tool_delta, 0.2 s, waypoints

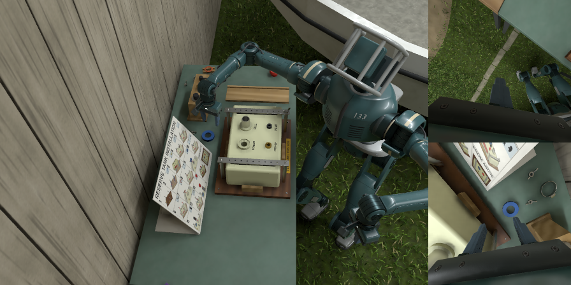R -124 1437 1287, 1 100 0, -88 1 47, 58. L 373 1302 615, 0 100 0, -21 0 98, 0. Base. Camera 1593, -6 78 63, 100 8 0

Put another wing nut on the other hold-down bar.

R495540533499500498500 L500500500500500500501 B500500500
